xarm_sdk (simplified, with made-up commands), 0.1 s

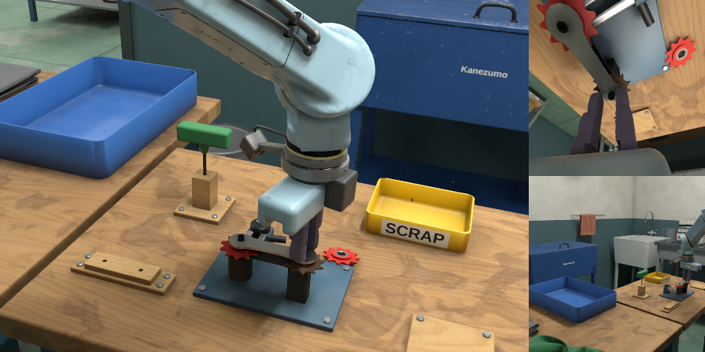R 528 -316 888, 0 0 -100, 97 -23 0, 17. Camera -14 -439 1272, 83 27 -48, 33 -94 4
arm.set_servo_cartesian([528.2, -316.0, 888.1, 179.9, 0.0, 76.5])
arm.set_gripper_position(197)

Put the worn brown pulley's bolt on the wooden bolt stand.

arm.set_servo_cartesian([527.2, -318.7, 888.1, 180.3, -0.3, 47.0])
